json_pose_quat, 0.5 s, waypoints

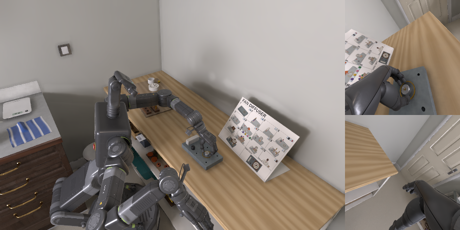R 301 -604 182, 0 0 -100, 70 -72 0, 96, tips 15 -12 123, 21 106 124, 4 106 125, -13 107 122, -28 104 102. L 547 -162 54, -1 -1 -100, -67 74 0, 33, tips 15 -22 124, 24 -70 125, 6 -70 125, -10 -42 57, -22 -41 52. Base. Camera 90 -1040 1033, 22 78 -59, 96 -28 -1
{"right": {"position": [0.301, -0.604, 0.182], "rotation": [0.000, 0.926, 0.377, 0.001], "gripper": 0.096, "thumb": [0.015, -0.012, 0.123], "index": [0.021, 0.106, 0.124], "middle": [0.004, 0.106, 0.125], "ring": [-0.013, 0.107, 0.122], "little": [-0.028, 0.104, 0.102]}, "left": {"position": [0.547, -0.162, 0.054], "rotation": [0.007, 0.360, -0.933, 0.003], "gripper": 0.033, "thumb": [0.015, -0.022, 0.124], "index": [0.024, -0.070, 0.125], "middle": [0.006, -0.070, 0.125], "ring": [-0.010, -0.042, 0.057], "little": [-0.022, -0.041, 0.052]}, "base": [0.000, 0.000, 0.000]}

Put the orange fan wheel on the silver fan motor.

{"right": {"position": [0.300, -0.603, 0.183], "rotation": [0.002, 0.926, 0.377, 0.001]}, "left": {"position": [0.536, -0.127, 0.104], "rotation": [0.001, 0.360, -0.933, 0.002], "gripper": 0.038, "thumb": [0.015, -0.020, 0.124], "index": [0.024, -0.073, 0.125], "middle": [0.006, -0.073, 0.125], "ring": [-0.010, -0.040, 0.066], "little": [-0.021, -0.039, 0.059]}}
